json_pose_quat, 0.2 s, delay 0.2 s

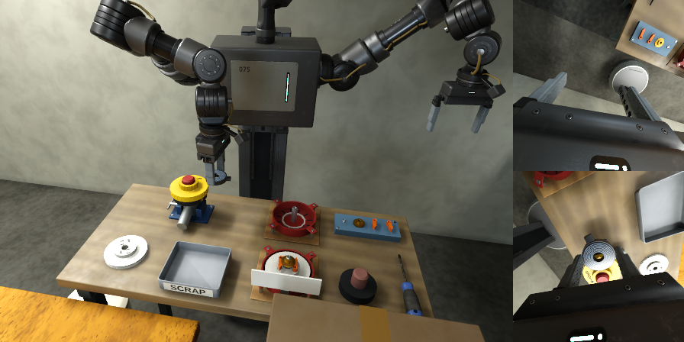R 461 -119 1031, 0 0 -100, 97 -25 0, 57. L 364 518 1147, 0 0 -100, 0 -100 0, 110. Base. Camera 1214 11 1552, -83 -2 -56, -4 100 2
{"right": {"position": [0.461, -0.119, 1.031], "rotation": [0.002, 0.792, 0.611, -0.002], "gripper": 0.057}, "left": {"position": [0.364, 0.518, 1.147], "rotation": [0.000, -1.000, 0.000, 0.000], "gripper": 0.110}, "base": [0.000, 0.000, 0.000]}

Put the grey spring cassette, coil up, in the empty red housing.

{"right": {"position": [0.461, -0.006, 1.032], "rotation": [0.000, 0.513, 0.858, -0.001], "gripper": 0.047}, "left": {"position": [0.364, 0.519, 1.147]}}
